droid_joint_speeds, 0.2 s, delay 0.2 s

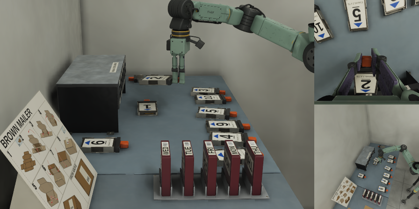R joints 43 104 -79 99 -75 99 -118, 720 73 146, 0 0 -100, 7 100 0, 23. Torso joints 617. Base. Camera 437 1551 549, 23 -92 -32, -97 -24 0

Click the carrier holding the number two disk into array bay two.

[-0.26, -0.02, -0.05, -0.36, -0.08, 0.02, -0.54, 0.90, 0.001, 0.000, 0.000, 0.00]
